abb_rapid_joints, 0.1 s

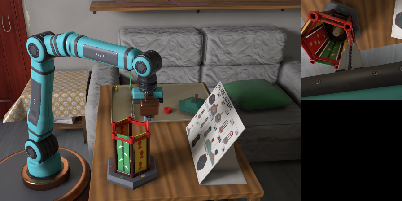R joints 21 8 82 0 89 52, 696 -247 255, 0 0 -100, 96 29 0, 3. Base. Camera 944 -1379 931, -18 87 -46, 98 21 0
MoveAbsJ [21.2,8.3,82.2,-0.1,89.4,51.8], vmax, fine, tool0;
g_MoveTo 2.9;
Set_base [0.0,0.0,0.0];

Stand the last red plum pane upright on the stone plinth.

MoveAbsJ [21.2,8.1,85.3,-0.2,86.4,51.8], vmax, fine, tool0;
g_MoveTo 0.0;
